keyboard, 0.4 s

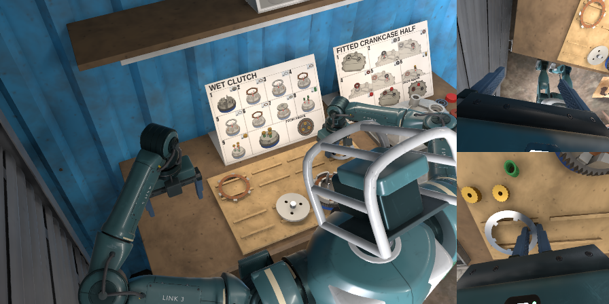R 302 1092 1007, 1 100 0, -86 1 -51, 17. L -171 789 587, 1 100 1, 92 -1 39, 110. Base. Camera 1126, -4 73 69, 100 6 0

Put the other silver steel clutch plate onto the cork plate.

R> a9 r49 s51 k2 q13 x17
